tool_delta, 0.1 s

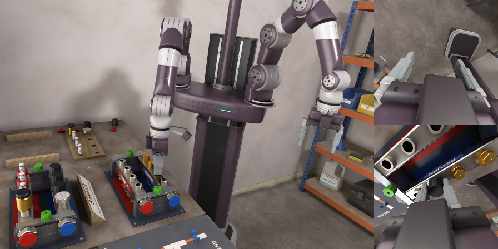R -50 501 853, 0 100 0, -14 0 99, 34. L 483 374 879, 0 100 0, -94 0 35, 94. Base. Camera 600, 4 36 93, 100 -10 0

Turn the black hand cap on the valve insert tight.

R500500500500500558496 L500500500 B500500500
